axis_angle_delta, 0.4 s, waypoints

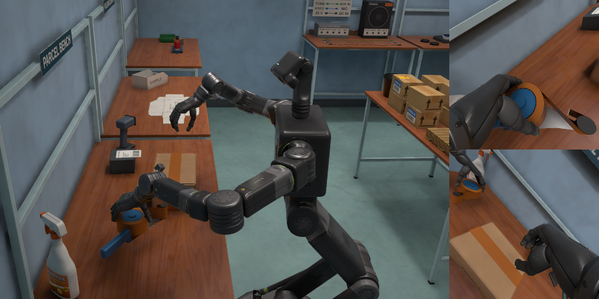R 454 -215 293, 15 4 -99, 89 43 15, 32, tips 15 23 124, 21 71 125, 4 70 125, -12 71 121, -28 74 109. L 568 199 127, -4 -25 -97, -98 19 -1, 96, tips 15 10 123, 21 -106 124, 4 -107 126, -13 -104 123, -27 -101 104. Base. Camera 201 1500 1012, 4 -90 -42, -100 -6 3

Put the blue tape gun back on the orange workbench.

right position: -3.2 -10.7 -2.1; rotation: 0.23 -0.31 -0.92 15.9; gripper: 3.3; thumb: 0.0 0.0 0.0; index: 0.0 0.0 0.0; middle: 0.0 0.0 0.0; ring: 0.0 0.0 0.0
left position: 6.1 2.1 -2.2; rotation: 0.00 -0.03 1.00 32.6; gripper: 8.6; thumb: -0.2 -3.3 0.2; index: -0.1 2.0 0.4; middle: 0.0 1.8 0.1; ring: 0.2 0.9 0.2; little: 0.0 0.0 0.0
base: 0.0 0.0 0.0
